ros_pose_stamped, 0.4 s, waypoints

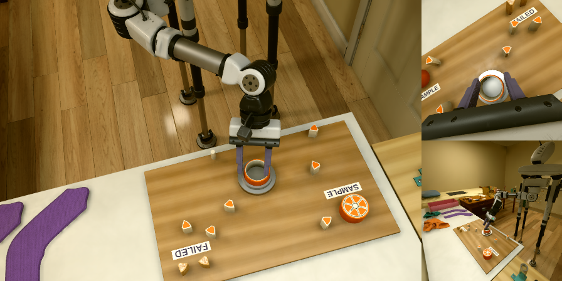R 740 -213 85, 45 -25 -86, -47 -88 0, 50. Camera 1145 -407 963, -50 13 -85, 37 92 -8
pose: {position: {x: 0.7403, y: -0.2131, z: 0.0848}, orientation: {x: 0.934, y: -0.235, z: 0.259, w: 0.067}}
gripper: {position: 0.0503}

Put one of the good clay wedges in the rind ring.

pose: {position: {x: 0.7698, y: -0.2651, z: 0.0822}, orientation: {x: 0.859, y: -0.436, z: 0.236, w: 0.125}}
gripper: {position: 0.0327}
